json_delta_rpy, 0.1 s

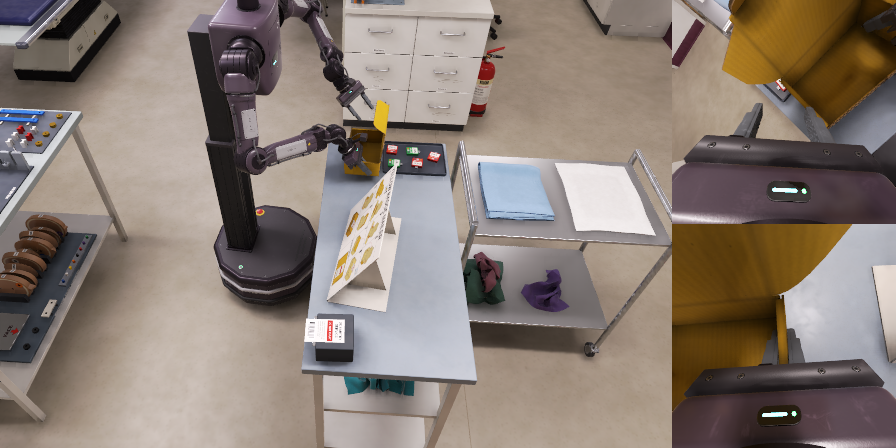R 497 -100 878, 64 0 -77, 0 -100 0, 9. L 452 140 982, 65 -17 -74, -64 -64 -42, 60. Base. Camera 577 -1607 2181, -9 68 -73, 99 15 1

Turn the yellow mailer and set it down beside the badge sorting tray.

{"right": {"grip": 0.00}, "left": {"position": {"x": -0.3, "y": 2.7, "z": -4.8}, "rotation": {"roll": -0.6, "pitch": 2.7, "yaw": 3.3}}}
